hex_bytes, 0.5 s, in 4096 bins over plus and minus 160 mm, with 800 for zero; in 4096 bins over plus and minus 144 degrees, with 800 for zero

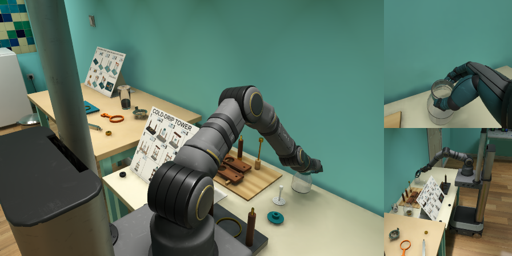R 419 592 857, 4 77 64, 100 0 -5, 41, tips 12 10 104, 17 64 105, 3 64 105. Base. Camera 708, -1 44 90, 100 1 0

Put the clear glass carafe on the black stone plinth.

8137FD7EF800800800AC1800800800800800800800800800800800800
